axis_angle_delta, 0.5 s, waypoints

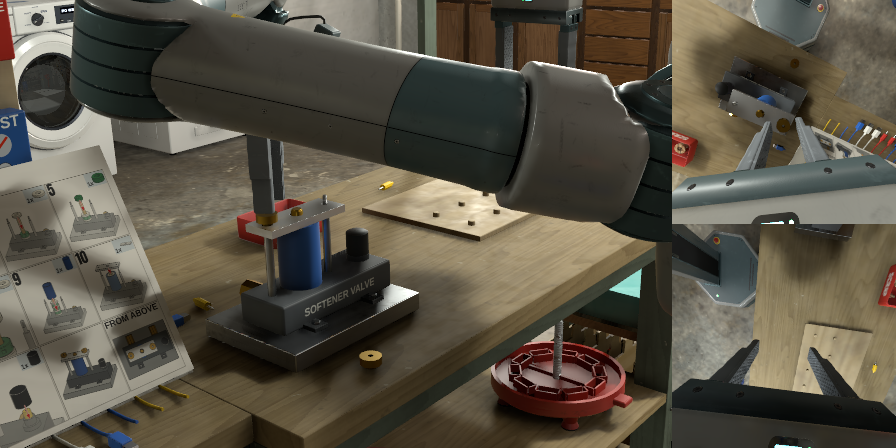R 505 -286 239, 0 0 -100, 100 -1 0, 90. L 576 205 200, 0 0 -100, -54 84 0, 44. Base. Camera -237 949 538, 65 -69 -32, -74 -68 -4

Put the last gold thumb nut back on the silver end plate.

right position: -0.1 0.0 0.0
left position: -9.6 -1.9 -4.4; rotation: 0.00 0.00 1.00 54.2; gripper: 4.7
base: 0.0 0.0 0.0
